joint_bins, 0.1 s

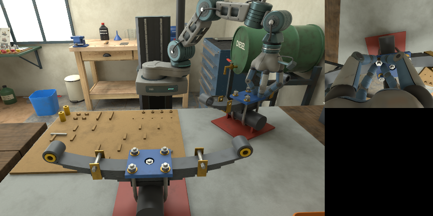R joints -67 29 33 71 0 76 155, 486 439 164, 0 0 -100, -44 -90 0, 20, tips 0 -20 157, 20 0 157, 0 19 157, -19 0 157. Torso joints 591. Base. Camera 1216 36 487, -89 1 -46, 2 100 -2

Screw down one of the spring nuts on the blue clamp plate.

132 122 127 130 129 127 93 36 128 128 128 129 128 128 128 130 128 126 128 128 128 128 128 128
